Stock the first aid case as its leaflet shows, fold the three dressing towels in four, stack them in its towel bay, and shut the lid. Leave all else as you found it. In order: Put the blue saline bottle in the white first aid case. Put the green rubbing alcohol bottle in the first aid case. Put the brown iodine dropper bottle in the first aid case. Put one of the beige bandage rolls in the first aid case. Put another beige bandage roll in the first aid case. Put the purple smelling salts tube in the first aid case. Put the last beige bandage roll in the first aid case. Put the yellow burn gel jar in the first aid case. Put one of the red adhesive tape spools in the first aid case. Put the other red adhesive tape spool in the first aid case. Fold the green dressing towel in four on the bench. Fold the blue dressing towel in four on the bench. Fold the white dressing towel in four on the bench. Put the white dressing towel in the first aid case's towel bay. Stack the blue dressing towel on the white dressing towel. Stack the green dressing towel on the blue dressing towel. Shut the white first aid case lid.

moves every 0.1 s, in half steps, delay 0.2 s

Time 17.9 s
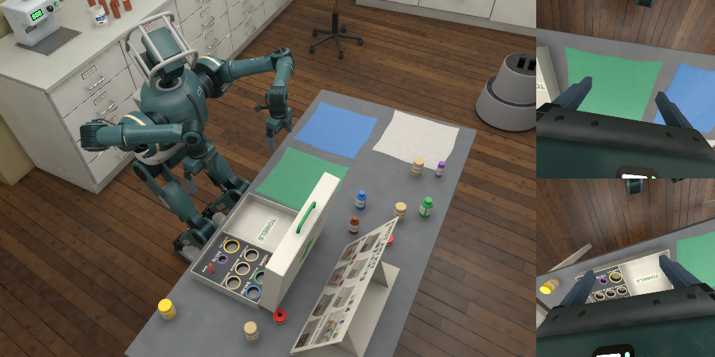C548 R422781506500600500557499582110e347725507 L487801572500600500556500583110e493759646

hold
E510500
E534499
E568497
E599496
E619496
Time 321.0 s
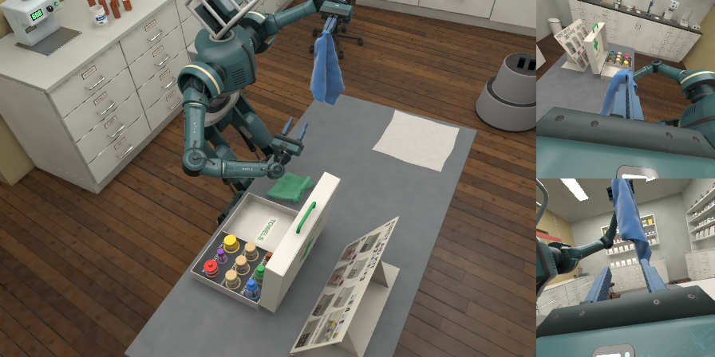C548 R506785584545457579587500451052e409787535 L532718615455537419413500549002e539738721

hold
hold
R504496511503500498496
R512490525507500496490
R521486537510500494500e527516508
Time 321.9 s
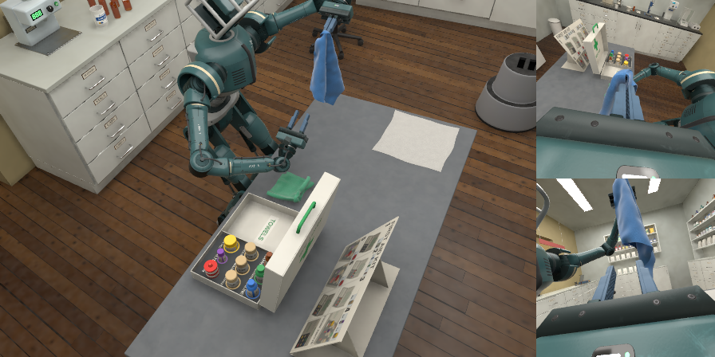C548 R511781595542447574587500451036e416793538 L532718615455537419413500549002e539738721

R521480537514500492496
R518482531512500493500
R515482526510502494500
R515482523510502494500
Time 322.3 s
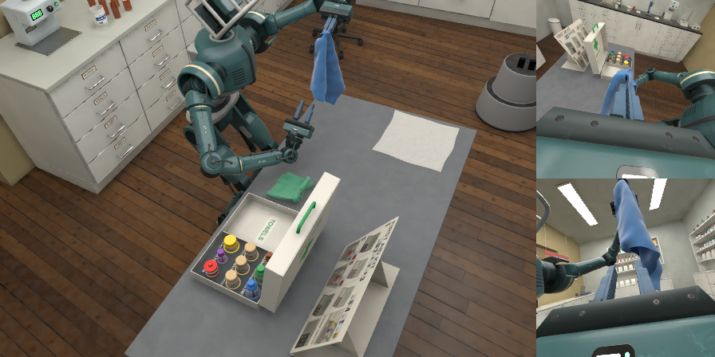C548 R516777604538437568587500451032e424800543 L532718615455537419413500549002e539738721

R513484523510500494500e526514518
R510486517509500495500e521510513
R507490512507500496500e515508510
R504496507
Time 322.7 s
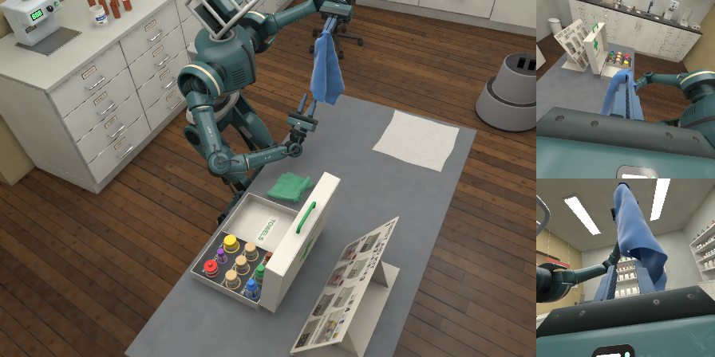C548 R519773608535431563587500451032e428803546 L532718615455537419413500549002e539738721

hold
hold
hold
R502496503
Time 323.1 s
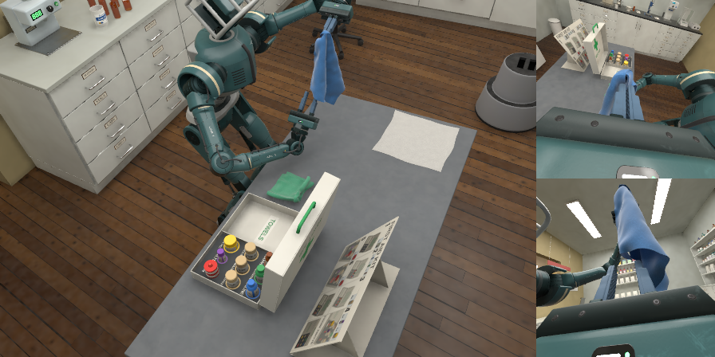C548 R519772609535429562587500451032e430804547 L532718615455537419413500549002e539738721

R505492509
R508488514
R507486517
R509484516
R507482512
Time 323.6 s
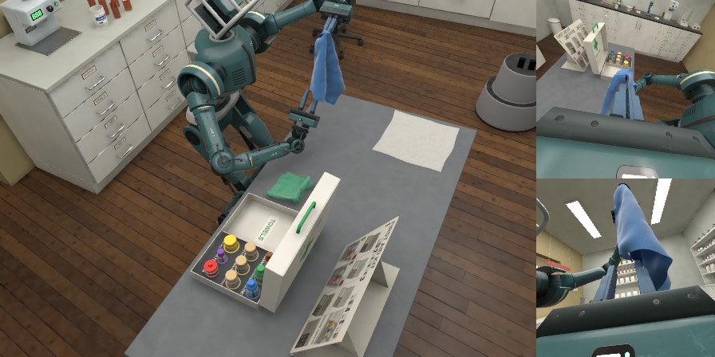C548 R520771611535429562587500451032e431804548 L532718615455537419413500549002e539738721

R506480510
R504482507
R502486503
R502490503
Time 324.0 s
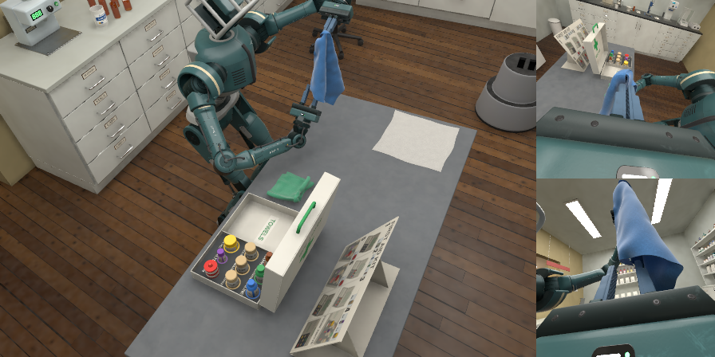C548 R522766615535429562587500451032e434804549 L532718615455537419413500549002e539738721

R501494502
hold
hold
R500500500500500500488
